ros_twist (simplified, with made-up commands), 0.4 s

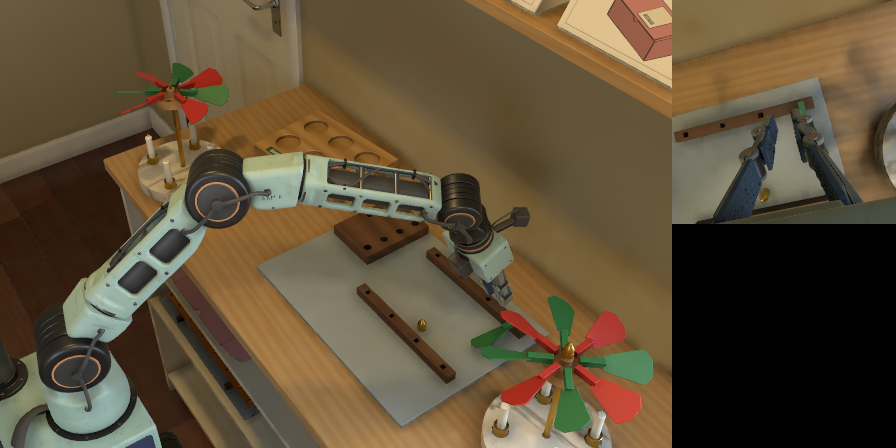R 692 -256 965, 41 0 -91, 1 -100 0, 22. Base. Camera -91 -937 2019, 41 62 -67, 83 -56 -2

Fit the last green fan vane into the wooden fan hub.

twist: {linear: {x: 0.026, y: -0.065, z: -0.054}, angular: {x: 0.01, y: 0.01, z: -0.01}}
gripper: {position: 0.022}
cmd_vel: {linear: {x: 0.000, y: 0.000}, angular: {z: 0.000}}
